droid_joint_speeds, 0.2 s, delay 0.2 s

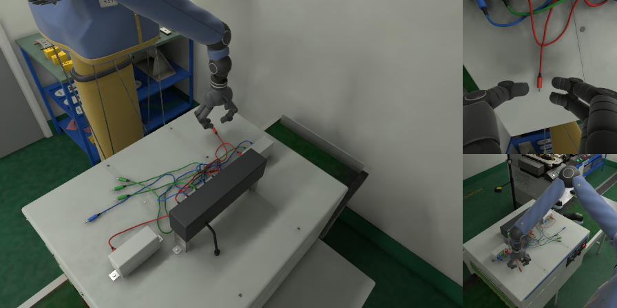R joints 115 12 -128 109 -53 13 -65, 696 15 55, 1 -1 -100, -37 -93 0, 36, tips 0 -30 159, 15 29 160, -15 28 160. Torso joints 933. Base. Camera 1302 -660 887, -41 54 -74, 73 68 9

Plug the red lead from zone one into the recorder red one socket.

[0.00, 0.00, 0.00, 0.00, 0.00, -0.01, 0.00, 0.76, 0.000, 0.000, 0.000, 0.000, 0.000, 0.000, 0.000, 0.000, 0.000, 0.000, 0.000, 0.000, 0.00]
